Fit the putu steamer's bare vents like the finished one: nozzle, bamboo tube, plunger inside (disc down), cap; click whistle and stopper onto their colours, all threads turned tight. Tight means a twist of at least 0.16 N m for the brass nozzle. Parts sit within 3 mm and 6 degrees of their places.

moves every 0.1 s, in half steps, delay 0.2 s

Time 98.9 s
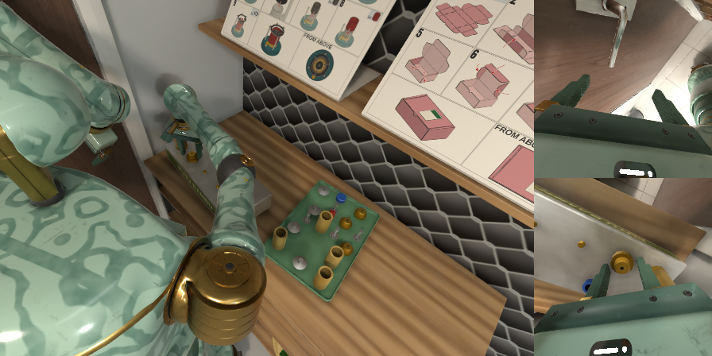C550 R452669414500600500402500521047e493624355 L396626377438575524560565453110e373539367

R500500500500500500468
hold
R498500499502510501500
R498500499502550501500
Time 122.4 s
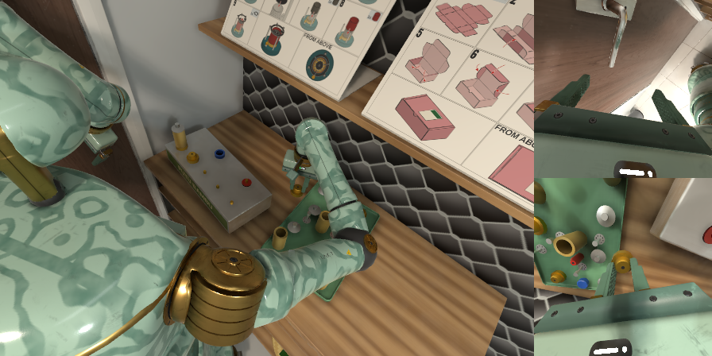C550 R533666382500600500401500512026e556633316 L396626377438575524560565453110e373539367

R405484520500412503500e468490551
R407480519502412501500e467484553
R410474521502412501500e463480555
R410472524499412502500e459476557
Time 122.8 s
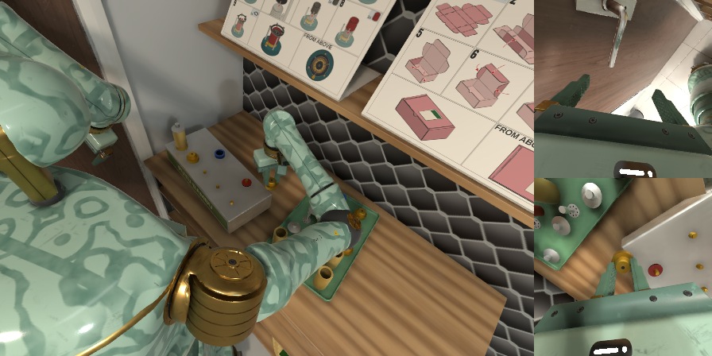C550 R516664386500600499410500456026e551632325 L396626377438575524560565453110e373539367

R412470526499412502500e449480559
R412470526502414501500
R410472527502412501500
R410474527502416501500
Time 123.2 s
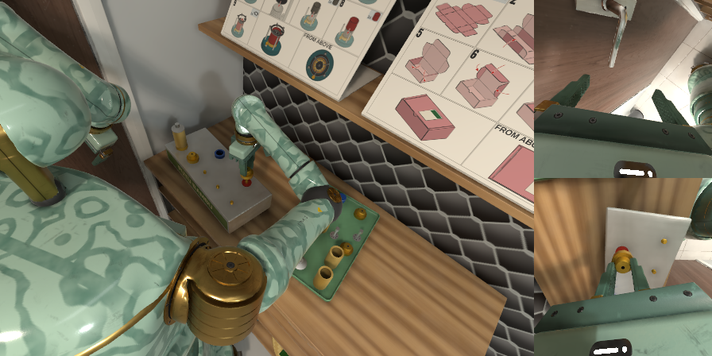C550 R496659391500600499456500410026e542627337 L396626377438575524560565453110e373539367

R409486529500432500500
R412500528500452500500
R431522521502476501500
R453538513
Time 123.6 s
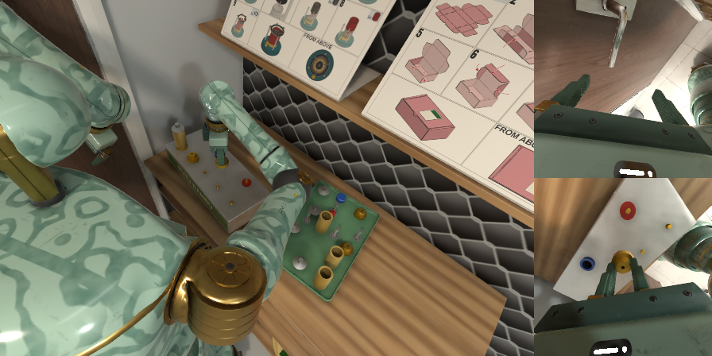C550 R477655397501600499511499401026e526626348 L396626377438575524560565453110e373539367

R478536505
R494526501e481530492
R500514500
hold
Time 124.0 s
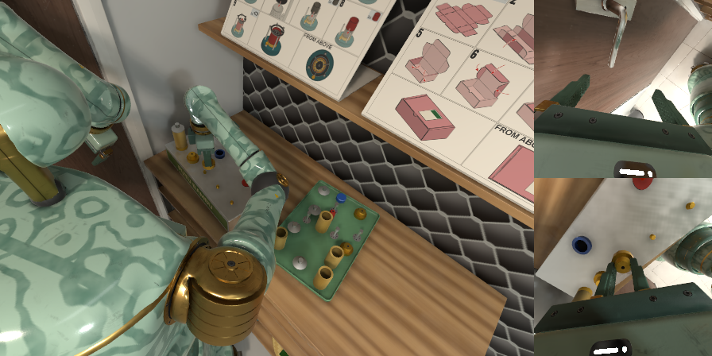C550 R468662400500600500517500402026e513634349 L396626377438575524560565453110e373539367

hold
hold
R500498497
hold
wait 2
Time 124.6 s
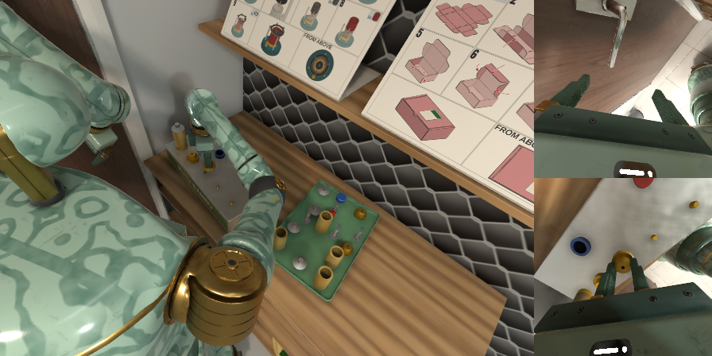C550 R468663400500600500517500401026e512635349 L396626377438575524560565453110e373539367

R487506497
R477512494
R479514493
R491512498
R498516499
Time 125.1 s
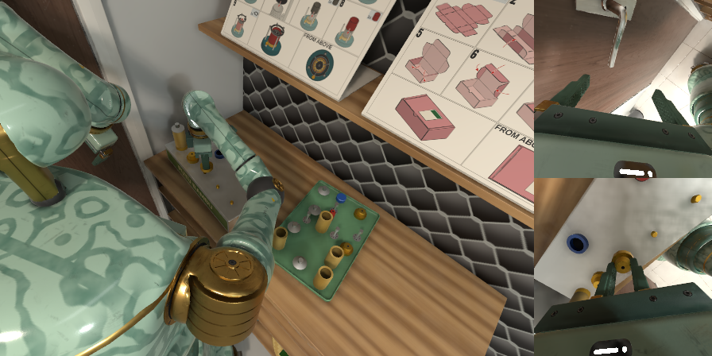C550 R466664399500600500517500401026e511636349 L396626377438575524560565453110e373539367

R500518497
R500516497
R498516499500506500500
R498518499498546499500
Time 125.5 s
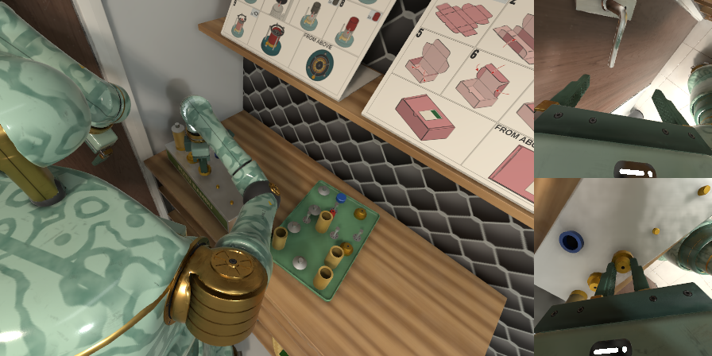C550 R464668399500600500517500401026e509639348 L396626377438575524560565453110e373539367

R500518500497588500500e512494502
R501512498497608500500e525476508
R503506497500612500500e528466510
R503506497498612499500
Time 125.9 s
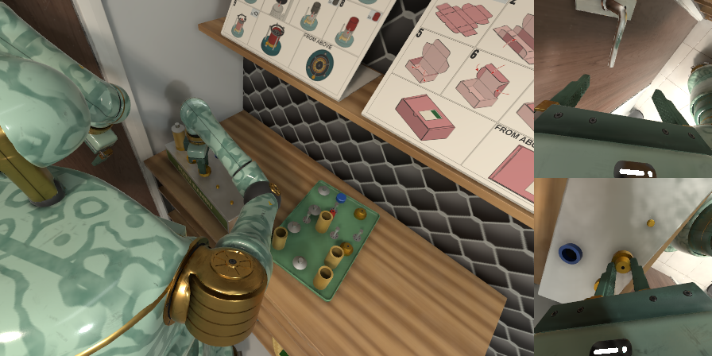C550 R464669399500600500484501401026e510638348 L396626377438575524560565453110e373539367

R503506497498614499500
R501506496498614499500
R501506496498614499500
R501506496498614499500e510480503
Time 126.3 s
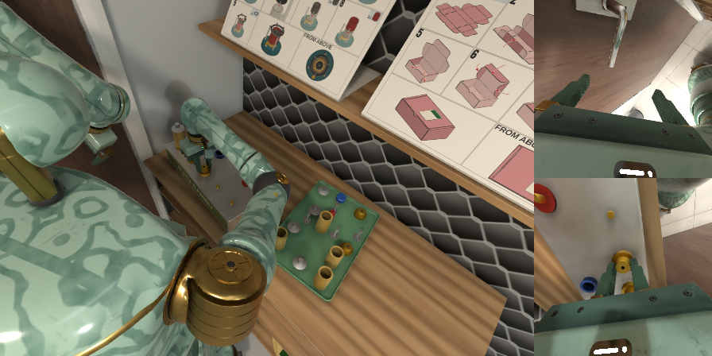C550 R464669399500600501417500445026e515631350 L396626377438575524560565453110e373539367

R501506496498614499500
R501506496498614499500
R501506496498614499500
R501504496498614499500
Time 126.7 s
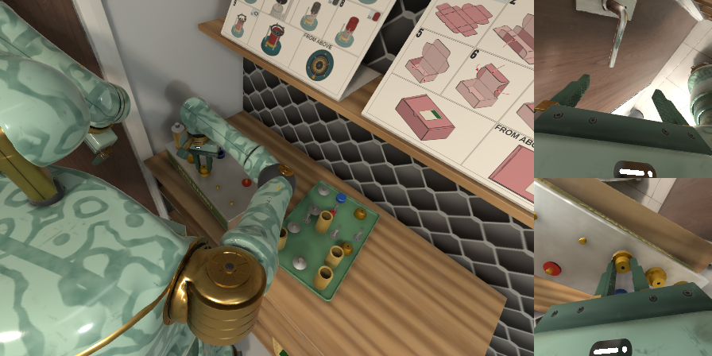C550 R464669399500600501403500525026e517626351 L396626377438575524560565453110e373539367

R501504496498614499500
R501504496498614499500e505482504
R501504496498614499500
R501504496498614499500
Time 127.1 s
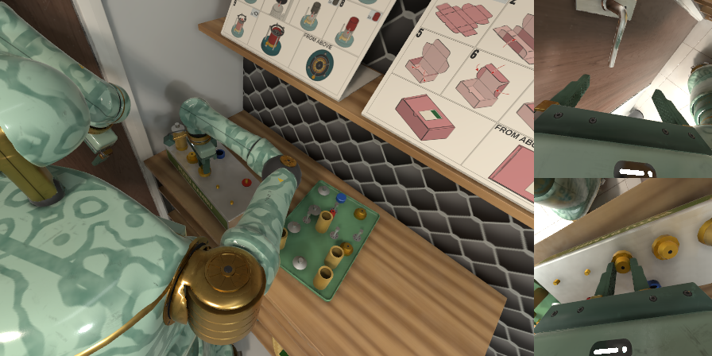C550 R464669399500600501464499593026e520619352 L396626377438575524560565453110e373539367

R501504496498612499500
R503504497498614499500
R503504497498614499500
R503504497498612499500
